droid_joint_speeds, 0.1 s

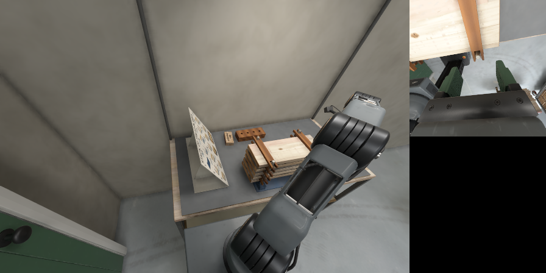R joints 58 38 69 0 74 -58, 350 -470 329, 0 0 -100, 0 -100 0, 68. Torso joints 588. Base. Head -12 46. Camera 19 150 817, 68 -14 -72, -20 -98 0

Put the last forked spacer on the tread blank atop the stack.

[0.20, -0.28, 0.20, 0.00, 0.07, -0.20, 0.00, 0.000, 0.000, 0.000, 0.00, 0.00, 0.00]
